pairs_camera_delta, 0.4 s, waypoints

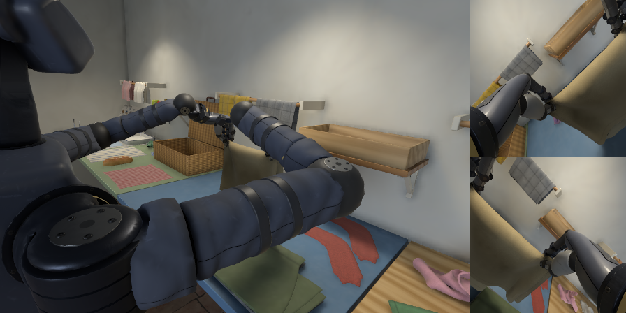R 122 -7 821, 27 81 52, 54 -58 61, 2, tips 17 36 124, 21 54 127, 4 53 127, -13 47 122, -28 49 109. L -21 -57 976, 26 81 52, -82 47 -32, 1, tips 18 -35 125, 21 -52 126, 8 -50 127, -12 -47 122, -27 -49 110. Base. Camera 556, 5 -96 -27

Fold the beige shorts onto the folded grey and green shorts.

R: position x=+57 y=+15 z=-41 rotation rx=+0.7 ry=+0.2 rz=-0.5 grip=-2 thumb thumb_x=+3 thumb_y=+35 thumb_z=-17 index index_x=-2 index_y=-25 index_z=-11 middle middle_x=+0 middle_y=-13 middle_z=-7 ring ring_x=+0 ring_y=+0 ring_z=+0 little little_x=+0 little_y=+0 little_z=+0 | L: position x=+56 y=+16 z=-41 rotation rx=+0.9 ry=+0.3 rz=-1.0 grip=-1 thumb thumb_x=+2 thumb_y=-35 thumb_z=-16 index index_x=-2 index_y=+22 index_z=-11 middle middle_x=-4 middle_y=+13 middle_z=-6 ring ring_x=+0 ring_y=-1 ring_z=+0 little little_x=+0 little_y=+0 little_z=+0
